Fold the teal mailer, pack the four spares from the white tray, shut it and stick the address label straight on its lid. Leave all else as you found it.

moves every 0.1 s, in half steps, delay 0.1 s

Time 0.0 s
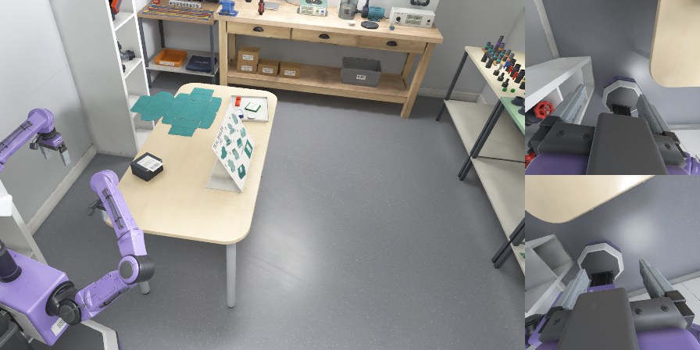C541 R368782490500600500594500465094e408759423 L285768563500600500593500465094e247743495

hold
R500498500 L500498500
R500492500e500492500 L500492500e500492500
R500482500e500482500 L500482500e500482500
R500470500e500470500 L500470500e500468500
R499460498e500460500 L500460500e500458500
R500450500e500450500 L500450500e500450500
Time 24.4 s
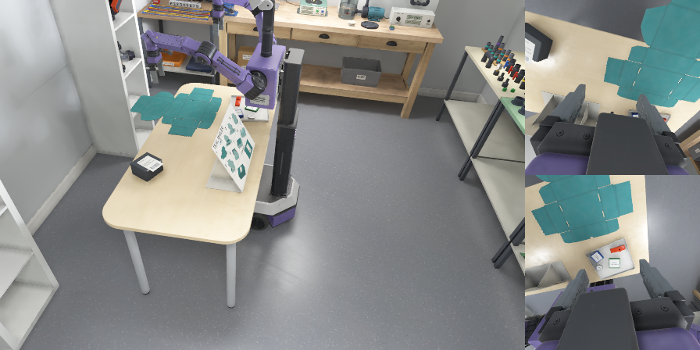C541 R440709807500600500518500598094e499686858 L363756719510599493509507599094e433694685

L479760532505504509500e445628475
L492736532507506512500e458622472
L501704530511506514500e471608472
L508666529511506514500e481594472
L508626524511504511500e488572479
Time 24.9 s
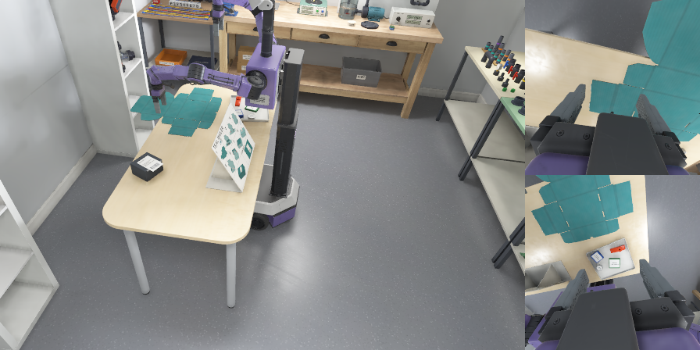C541 R440709807500600500518500598094e499686858 L361802725504600496512503599094e424719681

L508584517e493550488
L506546511506502505500e497528490
L504520505
hold
hold
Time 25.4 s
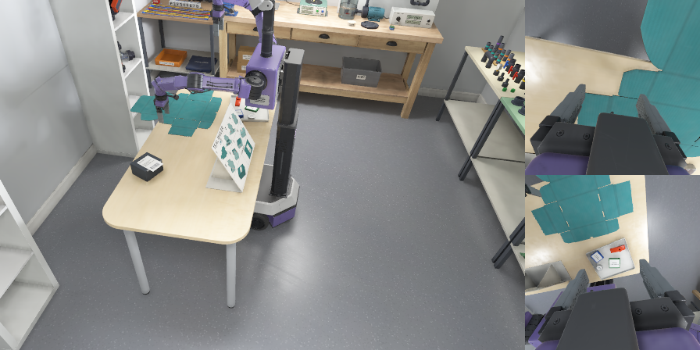C541 R440709807500600500518500598094e499686858 L362813727500600500513500599094e423726679

hold
R475536510500500500460 L500500500500500500460
R449574519500498500460 L500500500500500500460
R428604528499498498460 L500500500500500500460
R423614532500498500460e451562525 L498502501500500500460
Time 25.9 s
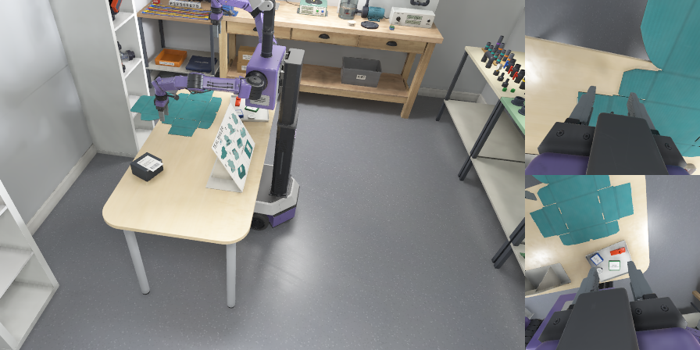C541 R434718809500600500518500598037e495690860 L363813727500600500513500599053e423725679

R423614532500498500463e452564522 L498500501500500500460
R427614529e454564518 L500500500500500500478
R428614531e457562513
R427614529e459560509
R425616531501498502500e459560506
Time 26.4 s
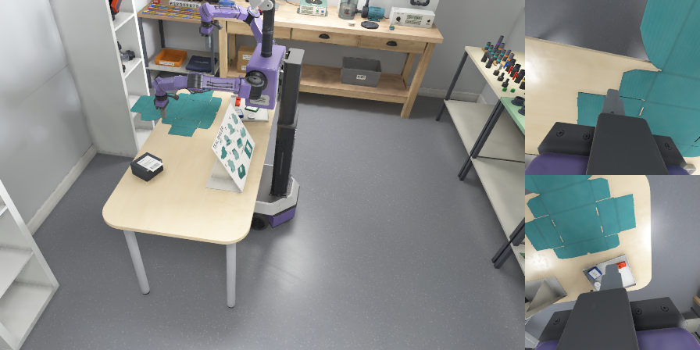C541 R420739815501600500517500599000e487700863 L362813727500600500513500599000e423725679

R425616531e457558500
R425614531e460558498
R425614531500498503500
R425614531
R425614531500498503500
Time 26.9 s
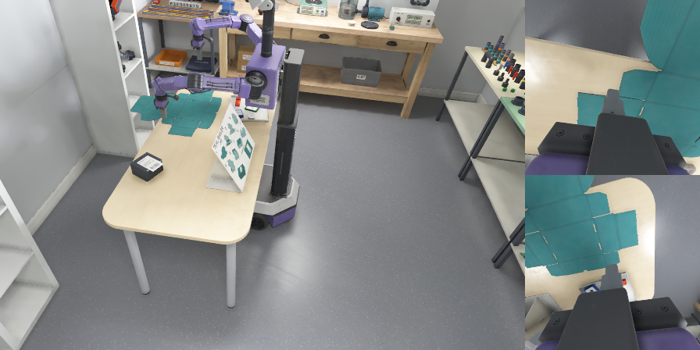C541 R404764822501600500516500599000e476714862 L362813727500600500513500599000e423725679

R426614532e458560482
R425614531500498503500
R425614531500498503500
R425616531
R428616531501498502500
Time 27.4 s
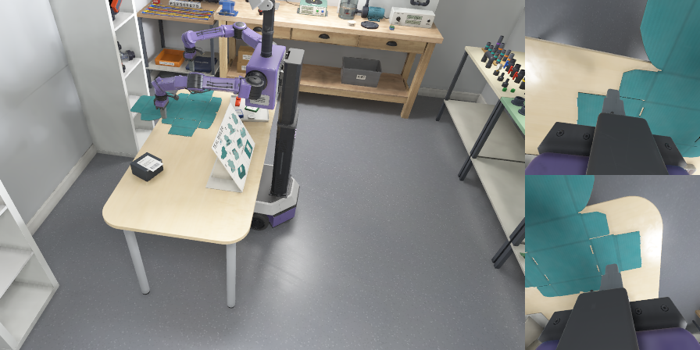C541 R389788828501600499515500599000e467725857 L362813727500600500513500599000e423725679

R431618528e452566448 Le500500500
R441622525501498502500e455574446
R452622520
R469590512
R485550507
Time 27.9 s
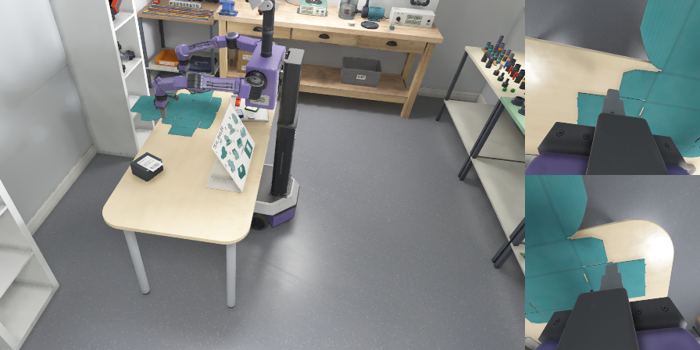C541 R377811833502600500514500599000e458739846 L362814727500600500513500599000e423726679

R494516502
hold
hold
hold
R499526498 L500526503
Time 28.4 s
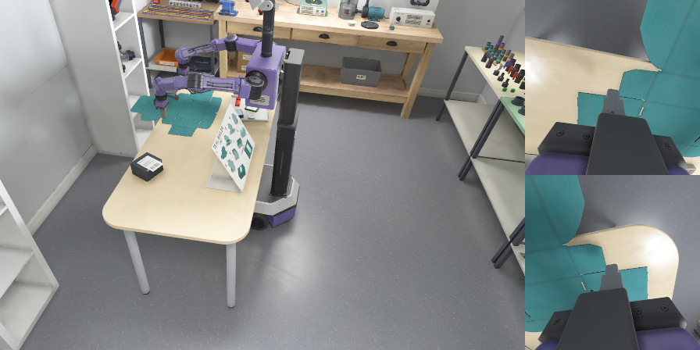C541 R377814833501600500514500599000e457740845 L362813727500600500513500599000e423726679

R499552496 L501552504
R501576494 L502576506
R498578494 L499578506498500501500
R499564496 L499564506
R499540496 L500540503
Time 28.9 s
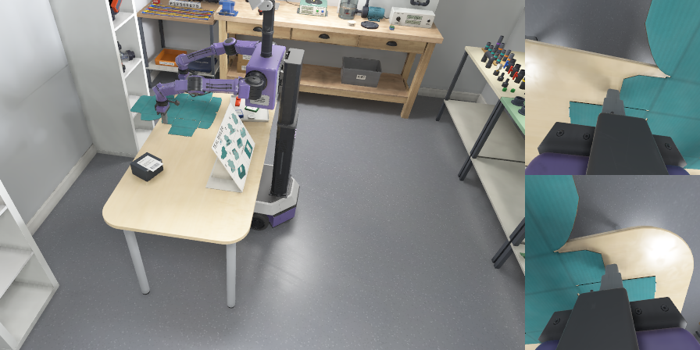C541 R376826832501600500514500599000e456745841 L362826728500600500513500599000e422733683

R500518490 L501518512
R498504481 L504502518500500500500
R497496480 L503494520
R497486480 L502484516
R498472484e503492508 L499472511
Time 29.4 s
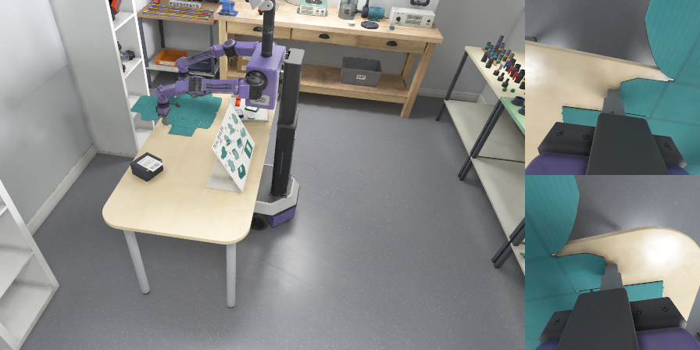C541 R376828831501600501514499599000e455746839 L363828730500600499513501599000e422734686

R498462481 L501462514e501480494
R498456478 L505456519e499482493
R498462478 L505460519e499482496
R499486493 L503488508
R501516507 L499516493
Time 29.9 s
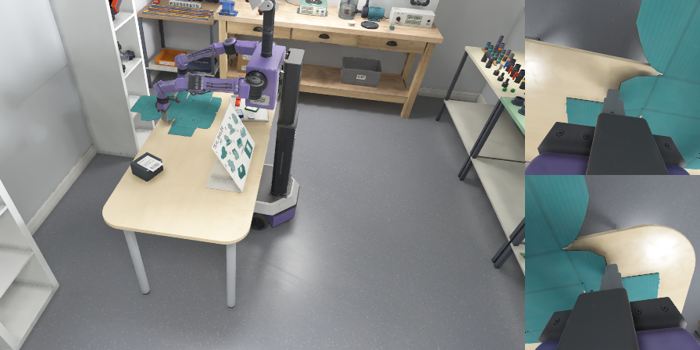C541 R376820829501600501514499599000e456743841 L363820731500600498513502599000e422730685

R501538517 L498540481
R501546517 L498546481
R501534504 L498534494
R500516490 L502516509
R499488483 L504488518
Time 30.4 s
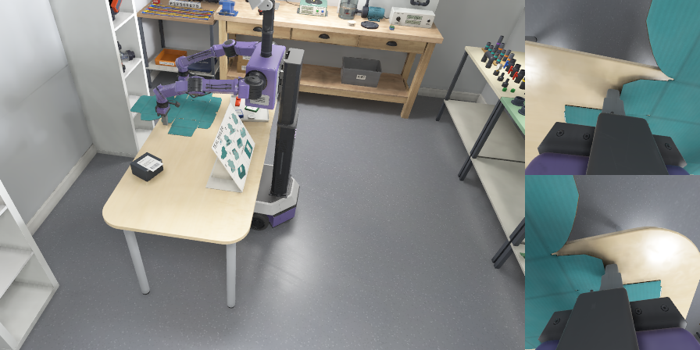C541 R376827831501600500514500599000e455746840 L362827730500600500513500599000e422734685

R498466481 L505466519
R496446472 L504448528
R495438461 L507438538
R493438445498500501500e496474501 L509438554e499472516
R492446431 L508444569
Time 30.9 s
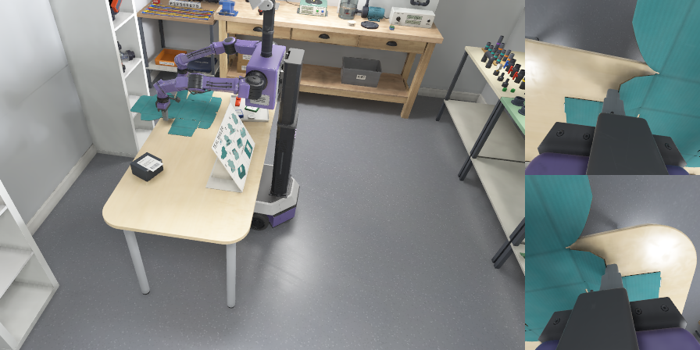C541 R376818826501600501513499599000e455741841 L363817734500600499513501599000e423728686

R489462415 L512462584
R487482406 L514482596
R486502404 L511504595
R487518409 L511520593
R490540419 L510540581
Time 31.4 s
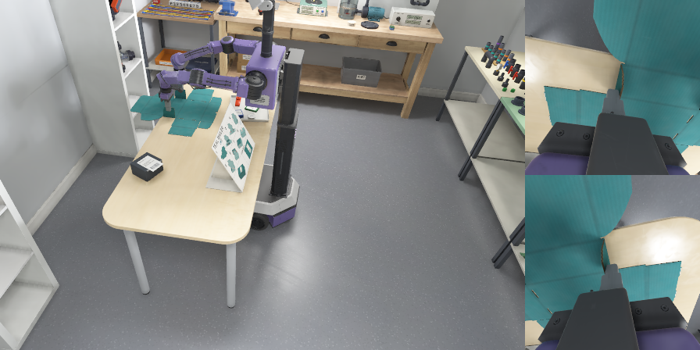C541 R373814809500600500513500599000e451739833 L365814752500600499513501599000e424730699

R492558435e486538443 L509558567
R494564454 L506564546
R496560472 L504560528
R499538488 L501538512
R502510499 L500512500
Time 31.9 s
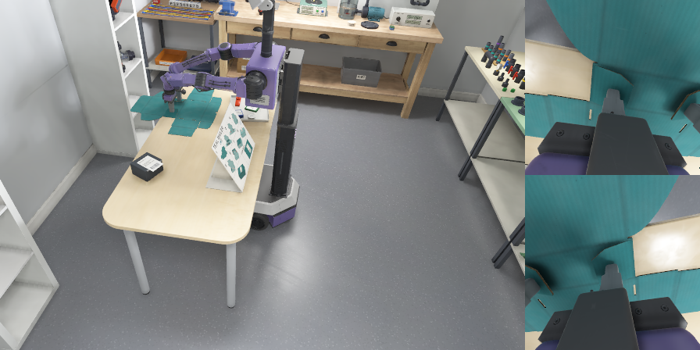C541 R372824799500600500514500599000e449745824 L367824761500600499513500599000e428740711

R500464503 L499466498
R505430504 L504430495e481442462
R532426508 L529426485
R568448513e531460598 L562446469
R600472524 L590472453
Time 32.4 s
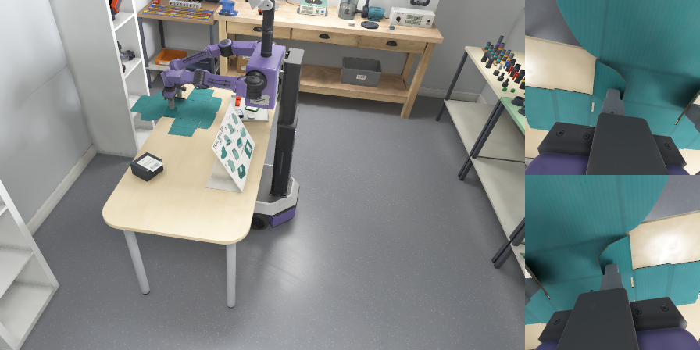C541 R376815800500600500513500599000e451739832 L370815759499600500513501599000e425731703

R619488532 L607488439
R627498543e573476616 L613498427e501420398
R629508549e581486607 L614508416e507436401
R630514556e587494599 L611514411e512448407
R627520558 L608520408e516456414
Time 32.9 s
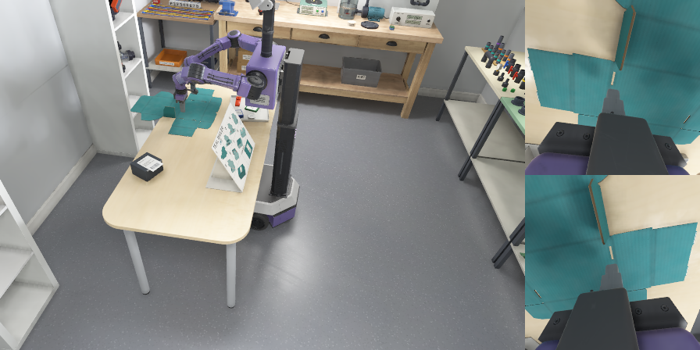C541 R398814807499600500513500599000e462735852 L389814747499600500513500599000e424716686

R625522563 L606522408e520462418
R623526564 L604524406e522468424
R622528565 L601526406e523474429
R622530565 L600528404e524482433
R601526555 L584526422e521486446
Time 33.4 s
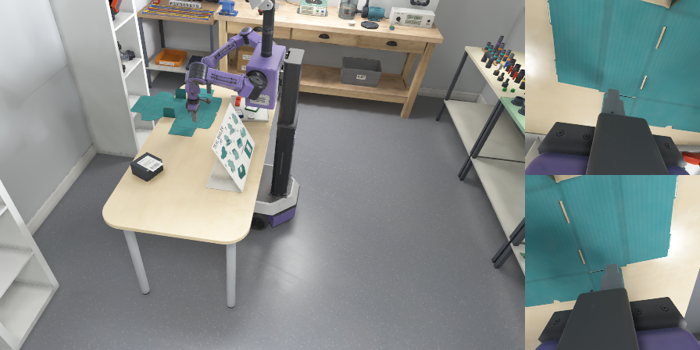C541 R425819821499600500513500599000e486735871 L412819726499600500513500599000e429707667

R565516535 L555516450
hold
hold
hold
hold
